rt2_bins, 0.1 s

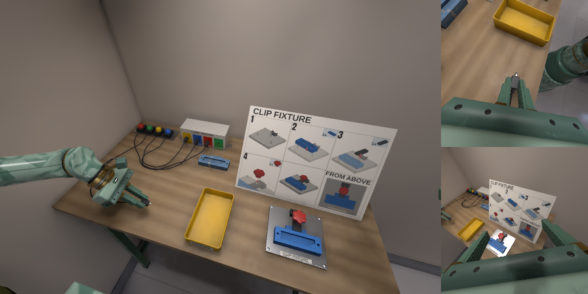R 390 -300 359, 69 48 -54, 61 -78 9, 110. L 351 342 66, 10 -60 -79, -99 -17 1, 15. Base. Head 16 43. Camera 128 23 580, 70 20 -68, 27 -96 0

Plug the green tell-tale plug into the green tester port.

0 128 128 128 128 128 128 0 140 122 128 127 127 142 255 128 128 128 128 128
